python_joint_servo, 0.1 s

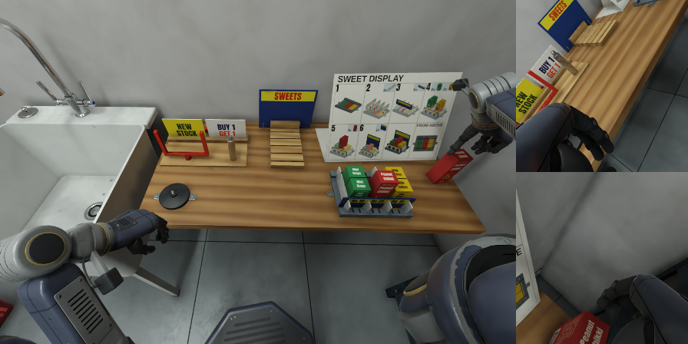R joints 70 93 -103 49 64 -71 79, 459 -705 144, 0 0 -100, -3 -100 0, 66, tips 15 7 124, 24 89 126, 6 87 126, -10 40 66, -21 39 60. L joints 31 2 -8 133 36 -112 -43, 332 200 102, 0 0 -100, -77 64 0, 14, tips 15 -32 124, 24 -61 126, 7 -60 125, -10 -40 66, -22 -40 59. Torso joints 540. Base. Camera 107 -14 615, 61 -10 -78, -16 -99 0
right.servo_j([1.224, 1.618, -1.803, 0.863, 1.118, -1.245, 1.371])
right.gripper.move(0.066)
right.move_thumb(0.015, 0.007, 0.124)
right.move_index(0.024, 0.089, 0.126)
right.move_middle(0.006, 0.087, 0.126)
right.move_ring(-0.010, 0.040, 0.066)
right.move_little(-0.021, 0.039, 0.060)
left.servo_j([0.544, 0.041, -0.134, 2.327, 0.630, -1.957, -0.742])
left.gripper.move(0.014)
left.move_thumb(0.015, -0.032, 0.124)
left.move_index(0.024, -0.061, 0.126)
left.move_middle(0.007, -0.060, 0.125)
left.move_ring(-0.010, -0.040, 0.066)
left.move_little(-0.022, -0.040, 0.059)
torso.move(0.540)
base.move(0.000, 0.000, 0.000)

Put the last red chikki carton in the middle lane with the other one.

right.servo_j([1.222, 1.615, -1.854, 0.865, 1.142, -1.206, 1.387])
right.gripper.move(0.060)
right.move_thumb(0.015, 0.011, 0.124)
right.move_index(0.024, 0.086, 0.126)
right.move_middle(0.006, 0.082, 0.126)
right.move_little(-0.021, 0.038, 0.059)
left.servo_j([0.544, 0.071, -0.134, 2.335, 0.643, -1.986, -0.715])
left.move_ring(-0.010, -0.040, 0.065)
left.move_little(-0.021, -0.040, 0.059)
torso.move(0.533)
